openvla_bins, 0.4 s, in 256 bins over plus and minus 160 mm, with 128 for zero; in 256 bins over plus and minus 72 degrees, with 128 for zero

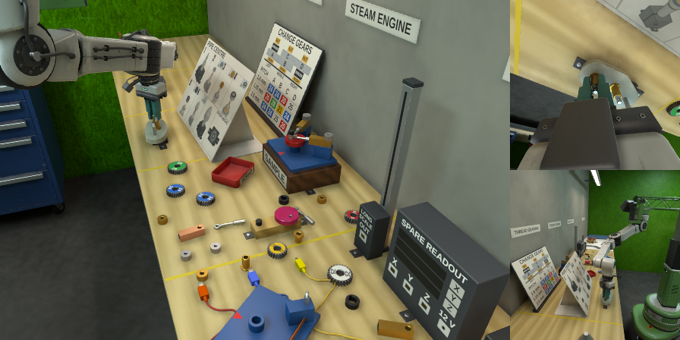R -350 -189 1462, 0 84 54, 87 26 -42, 15. Base. Camera 683, 0 -84 -54

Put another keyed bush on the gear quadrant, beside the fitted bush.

128 128 128 128 128 128 80 128 128 128
